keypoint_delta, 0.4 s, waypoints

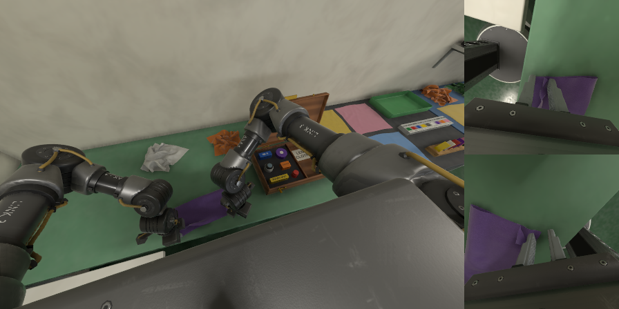R 14 688 175, 0 100 0, 88 0 -48, 24. L -215 689 97, 1 100 0, -29 0 96, 24. Base. Camera 709, 0 83 56, 100 0 0

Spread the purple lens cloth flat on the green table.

R503476498501500499501500499 L501475496500500499500499499 B500500500
